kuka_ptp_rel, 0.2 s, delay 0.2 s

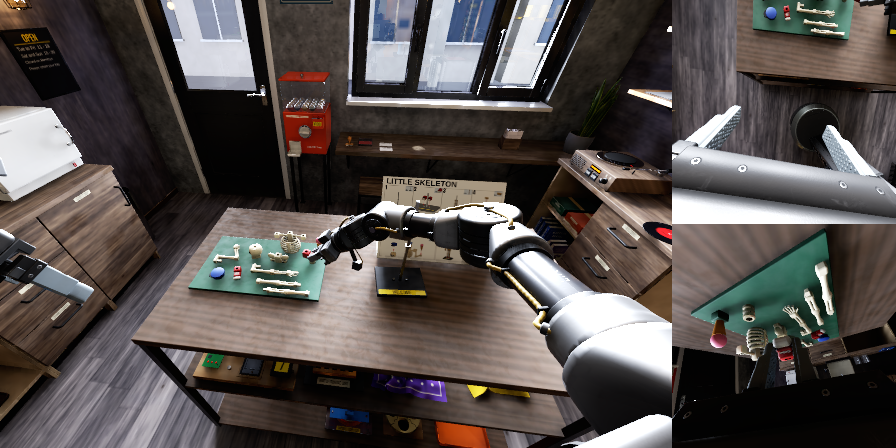R joints 74 24 -98 65 -27 3 -103, 722 -111 124, 44 55 -71, -78 63 0, 22. L joints 144 48 -122 125 -67 24 136, 457 298 442, 23 -13 -96, -50 -86 0, 110. Torso joints 864. Base. Camera 133 -22 731, 75 -20 -63, -26 -97 0

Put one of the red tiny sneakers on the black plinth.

R: PTP_REL {A1 0.04, A2 -0.06, A3 0.00, A4 0.09, A5 -0.06, A6 -0.16, A7 0.06}
R: GRIP(0.5)
L: PTP_REL {A1 0.05, A2 0.23, A3 -0.07, A4 0.02, A5 -0.06, A6 -0.01, A7 -0.19}
SET_base({forward 0.0, left 0.0, turn_left 0.87})
